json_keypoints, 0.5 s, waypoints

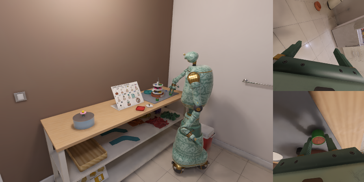R 318 -401 896, 25 23 -94, -67 74 0, 43. L -77 325 589, -75 26 -60, -18 80 57, 110. Base. Camera 128 1799 1621, 31 -90 -30, -95 -32 0
{"right": {"points": [287.7, -428.0, 1008.5, 338.9, -424.5, 895.5, 296.6, -377.6, 895.5]}, "left": {"points": [13.5, 293.9, 660.7, -88.5, 377.5, 625.7, -65.6, 273.4, 551.4]}, "base": [0.0, 0.0, 0.000]}

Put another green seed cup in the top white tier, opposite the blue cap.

{"right": {"points": [291.2, -427.5, 1025.8, 341.0, -422.7, 912.8, 301.6, -378.6, 912.8]}, "left": {"points": [13.6, 294.0, 660.7, -88.4, 377.6, 625.7, -65.5, 273.4, 551.4]}}
